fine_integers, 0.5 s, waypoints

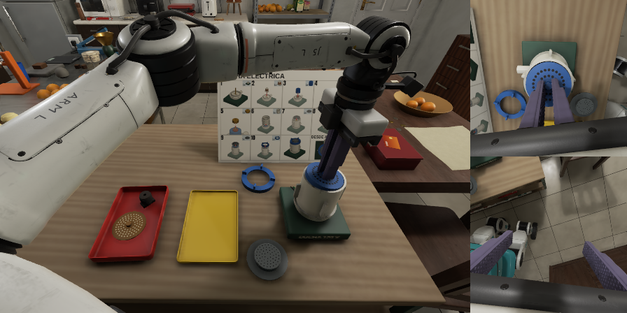R 300 -322 404, 0 0 -100, 0 -100 0, 128. L 544 13 169, 0 0 -100, -81 -59 0, 13. Base. Head 27 41. Camera 145 38 509, 67 34 -65, 45 -89 0
30044,-32187,40359,-31412,3,-11,12800,54447,1255,16949,-27957,14245,-37,1263,0,0,0,4700,7144

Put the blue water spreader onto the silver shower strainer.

30095,-32166,40345,-31414,3,-3,12800,54496,1368,15718,-27987,14249,-3,0,-7,-4,0,4697,7143
